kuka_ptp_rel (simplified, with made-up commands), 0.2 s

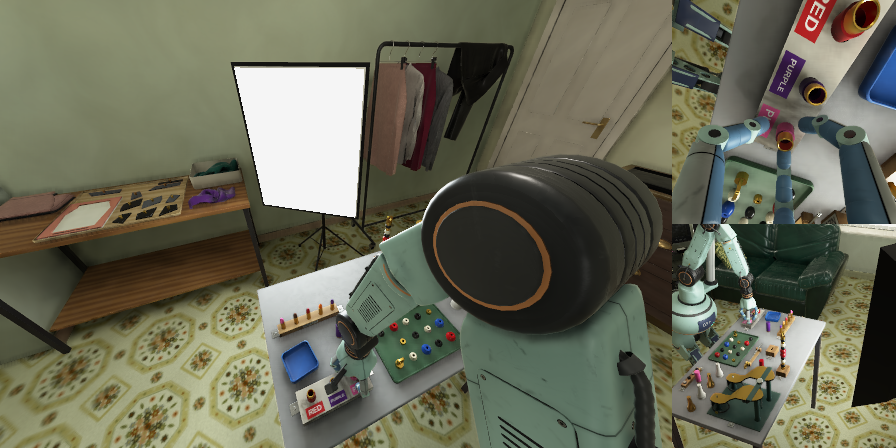R joints -17 16 136 -10 19 19, 289 96 42, 0 0 -100, 99 13 0, 39, tips 0 -27 146, 23 14 146, -24 14 147. Torso joints 194. Base. Camera 62 192 709, 79 -16 -59, -20 -98 0

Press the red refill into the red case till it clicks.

PTP_REL {A1 -0.16, A2 -0.19, A3 -0.06, A4 0.05, A5 0.26, A6 0.10}
GRIP(41.6)
SET_index({index_x -0.2, index_y -0.9, index_z 0.0})
SET_middle({middle_x 1.2, middle_y -0.1, middle_z 0.0})
